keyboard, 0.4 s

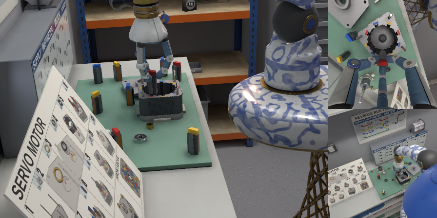R -55 450 1146, 1 100 1, 55 0 -84, 16, tips 0 -16 146, 15 9 146, -12 8 146. Base. Camera 583, -2 43 90, 100 5 0

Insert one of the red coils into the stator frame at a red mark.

> f6 x15 index -1 1 0 middle 0 1 1
